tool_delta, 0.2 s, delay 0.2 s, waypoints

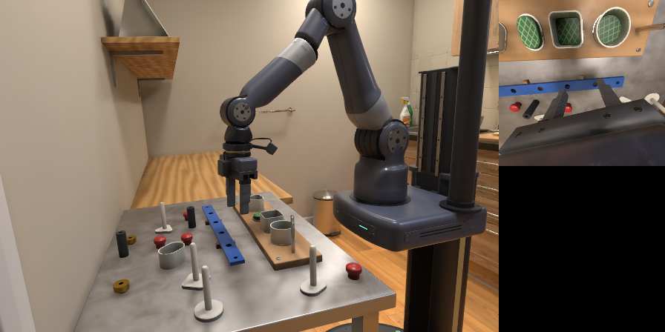R -42 240 708, -6 100 -3, 49 0 -87, 59. Base. Camera 342, -1 20 98, 100 6 0

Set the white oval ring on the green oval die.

R390496531498505466500 B500500500
